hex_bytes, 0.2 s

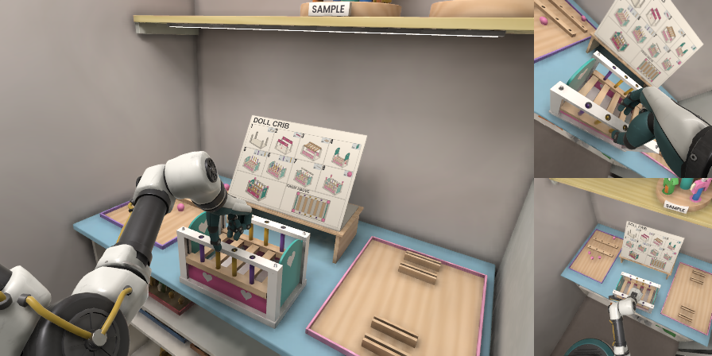R -77 424 626, 1 100 -1, 51 0 86, 39, tips 15 19 124, 24 73 125, 6 74 126, -10 40 65, -22 39 59. Base. Camera 601, 1 40 92, 100 -3 0

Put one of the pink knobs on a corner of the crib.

8648A66808757E276596F800800800800800800800800800800800800800800800800800800
